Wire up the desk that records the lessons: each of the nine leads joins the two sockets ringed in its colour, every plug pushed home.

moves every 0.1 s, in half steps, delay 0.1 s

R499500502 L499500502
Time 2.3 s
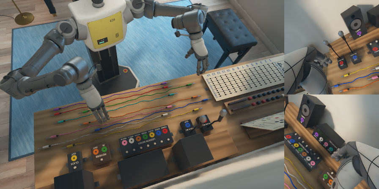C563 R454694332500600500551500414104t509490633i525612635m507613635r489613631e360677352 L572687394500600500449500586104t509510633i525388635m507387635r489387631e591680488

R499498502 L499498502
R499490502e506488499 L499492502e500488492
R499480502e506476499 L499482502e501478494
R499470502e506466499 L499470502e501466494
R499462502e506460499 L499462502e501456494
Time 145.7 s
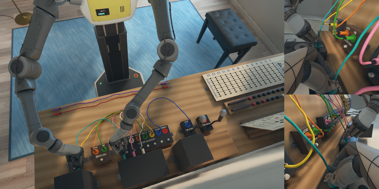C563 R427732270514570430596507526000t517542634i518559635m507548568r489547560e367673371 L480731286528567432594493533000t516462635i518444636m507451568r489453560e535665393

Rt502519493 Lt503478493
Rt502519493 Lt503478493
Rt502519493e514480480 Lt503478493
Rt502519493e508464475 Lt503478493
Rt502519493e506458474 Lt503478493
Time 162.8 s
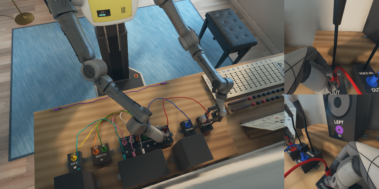C563 R540751321549575543565501424003t516536634i517562635m507548573r489545565e443681378 L606751341445581477453493588003t516463635i517435636m507451567r489453560e575697448

Rm500500502r500500504 Lt500503500i500498500
Rt500498500i500501500 Lt499506499i499495499m500500502r500501503
Rm500500502 Lt499504499i499496499m500504505r500502506
Ri500499500m500500502 Lt500502500i500498499m500501506r500503507
R495504503 L498498500m500502505r500502507
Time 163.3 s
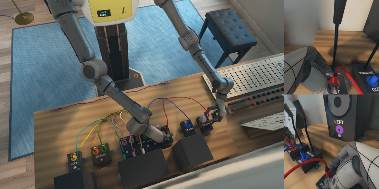C563 R540751321549575544565502424009t516533634i517569635m507547578r489544572e443681378 L606751341445581477453493588009t516467634i516431635m507452570r489455563e575697449

R495488503 L498484499i500501500m500499507r500501505
R493470504 L496468499t500499500
R493462506t500500501 L494460499r500500502
R493462506t500501500 L494464499m499500502
R495474505t500501500e483494488 L496476501
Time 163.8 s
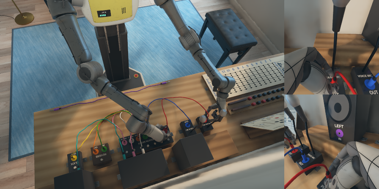C563 R540746321550575543565501424010t515531634i517568635m507547580r489544572e436684377 L606746341446581477453493588009t516467634i516431635m507453578r489457571e576697450

Rt500501500e496492491
Rt500501500
Rt500501500 Lt500499500i500501500
Rt501504500i500497500 Lt500496500i500504500
Rt501505500
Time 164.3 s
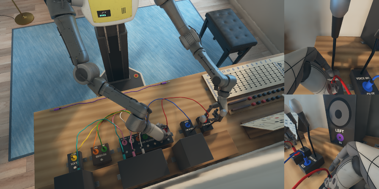C563 R540743321550575544565501424009t516533634i517568635m507547580r489544572e433684375 L606743341445581477453493588008t516467634i517431635m506454580r489457571e577697451

Rt501505500i500496500 L496500501t501496500i501505500
Rt501505500i501496500 Lt501496500i501505500
Rt501504500 Li500505500
Rt501504500i501496500 Lt501496500i500505500
Rt501504500i500496500 Lt500496500i500505500
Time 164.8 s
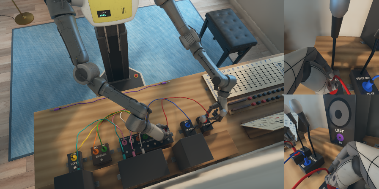C563 R540743322550575544565501424000t517540634i518563635m507547580r489544572e433684375 L605743341445581477453493588000t517461634i517439636m506453580r489457571e577697451

Rt500499500 Lt500499499i500503499
Rt500504499i500497499r500500499 Lt501491497i502510496m500500499r500500498
Rt501512496i501490496m500500498r500500497 Lt502484495i503517494m501500497r500500497
Rt502519494i503485494m500500496 Lt502481494i503519493r500500497
Rt502519493i503483493r500500497 Lt502482494m500500497r500500497
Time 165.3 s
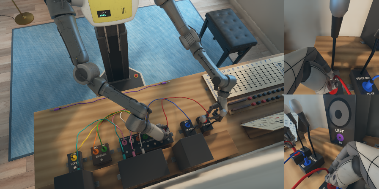C563 R540743322550575544565501424000t517541635i517560635m507547579r489544570e433684375 L605743340445581477453493588000t517459634i518441636m507453578r489457570e577697451

R499506502t502518493m500500497r500500497 L499506502t502482493m500500497r500500497
R499514502t502518493m500500497r500500497 L499514502t502482493m500500497r500500497
R496522501t502518494m500500497r500500497 L497522503t502482493m500500497r500499497
R498526500t502518494m500500497r500500497 L496528501t502482494m500500497r500499497
R500532500t502518494m500500497r500501497 L498536500t502482494m500500497r500499497
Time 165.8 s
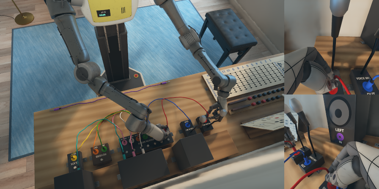C563 R540744322550575544565501424000t517542634i517560635m507548574r489544566e435683376 L605744341446581477453494588000t517459634i517442636m507453574r489456565e577697450

R500534500t502518493m500500497r500501497 L498540500t502482494m500500497r500499497
R498532500t502518493m500500497 L499536502t502482493m500500497
R499534502t502518493i503484494m500500497r500501498 L497538503t502481493m500499498r500499499
R499540502t502518493m500501498 L497542503t502481494m500499498r500498499
R500542502t502518494r499501499 L497546503t502481494m500499499
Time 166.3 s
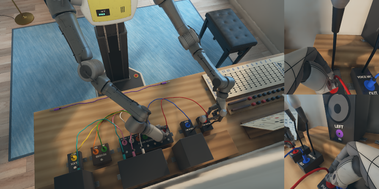C563 R540747321551574543565500424000t517542634i518560635m507548569r489545561e441681377 L606747340446580476453494588000t517459634i518442636m507453569r489455561e576696448

R500538502t502518494 Lt502481493m500499499
Rt502518494 L497540503t502480493
Rt502517494 Lt502481493
Rt501511496i501490496 Lt502480493
R500536502t501508498i500493498m500499501r501500501 L497538503t502481493
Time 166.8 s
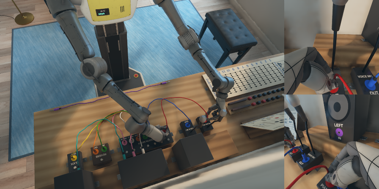C563 R539748321551574543565500424000t517542634i519560635m507549568r488546560e445679377 L606748340446580476453495588000t517460635i518442636m507451568r489453560e576696447

R500522502t500504499i499497499m500499503r501499503 L497524503t501486495i502511495m500500502r500501502
R500506502t499495500i499505500m500500505r501498507 L497508505t500499498i500498499m500504505r500501505
R499498504t498489500i498510500m499499509r500497508 L497500503t499509500i499488500m500501510r500504508
R499494504t498489500i498511500r500498507 L497494503t498510500i498487500m500500506r500501506
R498492507t498490500i499507500m500500505r500500504 L497490505t498510500i498486500m500500503r500501506
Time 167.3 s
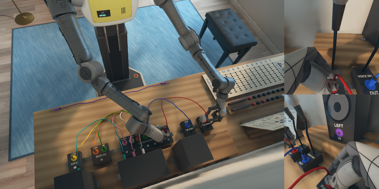C563 R540747321549575544565502424005t516536634i517567635m507547576r489543568e439682376 L606748340445581477453493588004t516465634i517436635m507453576r489456567e576697448

R493490506t499492500m500500502 L496486507t499505500i499495500m500500502
R485476499m500500502 L502474508t500501500i500499500
R478456493 L511456510t500499500m500500502
R470436505496502507500t500501500e430500474 L511434526502502493500m499500502
R461422526492504516500t501503500e412504476 L499420546506504484500t500499500i500501500
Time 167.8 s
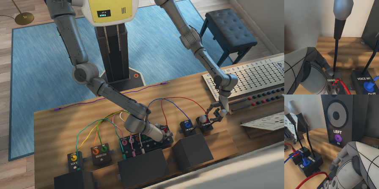C563 R538740320549575543565501424017t515526634i516571635m507547580r490544571e432684375 L607740342446581478453493588014t515471634i516428635m507453579r489456571e578697451

R447426552488504519500 L481426564509504477500
R434438567489504521500 L465440574509504477500
R425458574489504521500t500501500 L457458578507504478500
R420470571489504521500 L455470577507506478500
R416484568489504523500 L452484575509506479500
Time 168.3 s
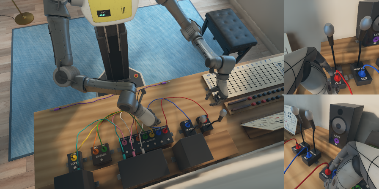C563 R521724334536588532560504420013t515530634i516571635m507547580r490544571e408689373 L602724359463592484454497589013t515470634i516428635m506453579r489456571e582698470

R411490567490504525500 L452492575509504479500
R409498565490504525500 L452498573509504477500
R408502563489502523500e440498506 L452500573509506477500
R406502562489502523500e441494504 L450502572509506479500
R403504559490504525500 L451504570509504479500
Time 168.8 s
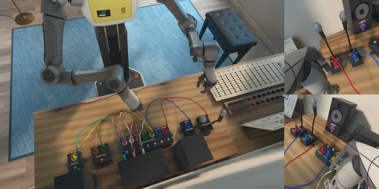C563 R498722350519596520555507417013t515530634i516571635m507547580r490544571e390692377 L591722379483598492457500590013t515470634i516428635m506453579r489456571e580701488

R402504555490504525500 L454506565511504477500
R404506552490504525500 L458508557511504477500
R402512538488504528500 L466518537510506475500
R400520520485506532500 L474530519512506472500
R401532497485506532500e455478501 L477540506511504470500
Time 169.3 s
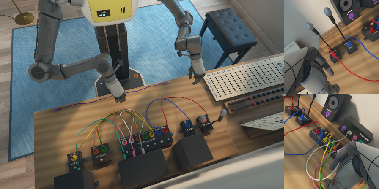C563 R472723362498600508549508413013t515530634i516571635m507547580r490544571e374692382 L582724393504600501461501592013t515470634i516428635m506453579r489456571e576702500

R403542480485506532500e455474501 L473546500511504470500
R402548477487506530500e454478507 L466548504512506472500
R401548483486506528500e452484514 L461546508510506475500
R400546487488504526500e449484519 L456542513508504475500
R401544491487504524500e446480521 L452538516507504478500
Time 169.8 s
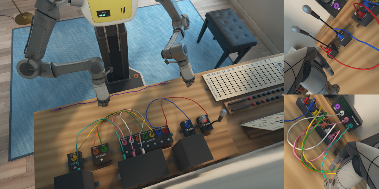C563 R445733358472596496542508410013t515530634i516571635m507547580r490544571e361688385 L575735394530595510465501594013t515470634i516428635m506453579r489456571e571706497

R398540494489504523500e444478524 L451536518507504480500
R398536494489504521500e445474526 L451530518507504480500
R396532496489504521500e443472526 L451524520507502480500
R395526499489506521500e445470528 L454518522507502480500
R394522503489506521500e445468528 L455516525508504482500
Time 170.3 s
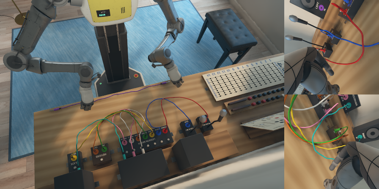C563 R417742355454588488537507407013t515530634i516571635m507547580r490544571e346682393 L563742399548587514468502595013t515470634i516428635m506453579r489456571e564711496

R393518508489504521500 L456514531508504482500
R395516515489504521500 L458512537507504480500
R396514521489506521500 L460510540507504480500
R396512527489506521500e457468533 L463512544507502480500
R397514527487504524500e460466530 L466516545509502477500
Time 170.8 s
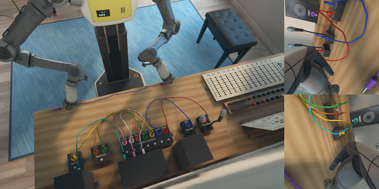C563 R388746358438576482532504405013t515530634i516571635m507547580r490544571e332675402 L552744408564575517472501596013t515470634i516428635m506453579r489456571e557714498

R405526517487504524500e473480525 L469530532509504477500
R418540503489506521500e488496519 L475544514507504480500
R448546498491504514500e498510511 L484550504507502486500
R477540497496502509500 L494544501504500493500
R494526499 L500528502501500498500
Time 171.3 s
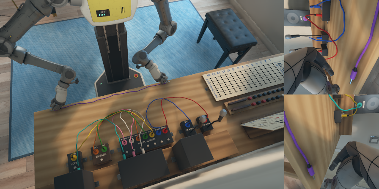C563 R368754360425563478528500404013t515530634i516571635m507547580r490544571e327672408 L546753413576562520475500597013t515470634i516428635m506453579r489456571e552717498

hold
hold
L500502502
hold
hold
R502500501
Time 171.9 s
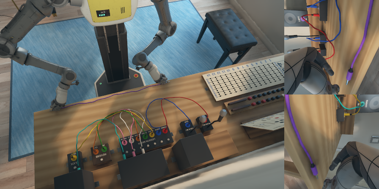C563 R367755360425562478528500404013t515530634i516571635m507547580r490544571e328674409 L546755413576561520475500597013t515470634i516428635m506453579r489456571e551717498

R505500503 L502504501
hold
hold
L502502501
hold
R500510502 L502510501500498500500
